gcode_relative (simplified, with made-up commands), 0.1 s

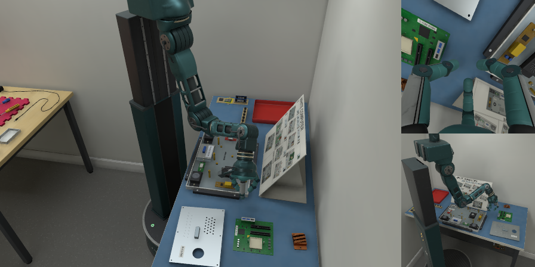R 494 -86 95, 3 -2 -100, -52 85 -3, 35, tips 0 -27 152, 22 13 152, -23 13 153. Base. Camera 988 -775 1043, -57 55 -62, 72 69 -5

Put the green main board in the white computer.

G91 G1 X14.2 Y-9.2 Z-8.6 A-0.6 B-0.2 C0.4 S38.5
